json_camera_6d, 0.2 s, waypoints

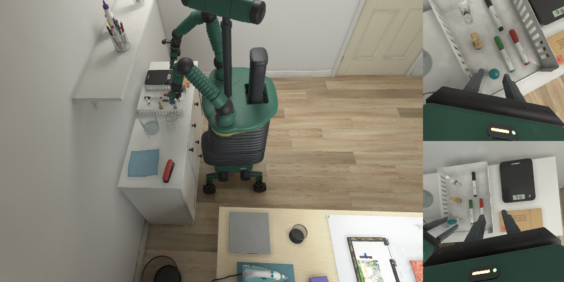R -293 -556 1973, -26 56 79, -7 -82 56, 42. L -274 -297 1975, -20 33 92, 66 -64 38, 50. Base. Camera 1544, -7 -56 -83
{"right": {"position": [-0.293, -0.556, 1.973], "rotation": [-0.962, -0.093, -0.258, -0.071, -0.824, 0.563], "gripper": 0.042}, "left": {"position": [-0.274, -0.297, 1.975], "rotation": [-0.719, -0.690, 0.088, 0.665, -0.645, 0.378], "gripper": 0.050}, "base": [0.000, 0.000, 0.000]}

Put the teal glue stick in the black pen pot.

{"right": {"position": [-0.294, -0.555, 1.973], "rotation": [-0.962, -0.092, -0.258, -0.071, -0.824, 0.562], "gripper": 0.042}, "left": {"position": [-0.275, -0.297, 1.975], "rotation": [-0.718, -0.690, 0.089, 0.666, -0.644, 0.377], "gripper": 0.012}, "base": [0.000, 0.000, 0.000]}
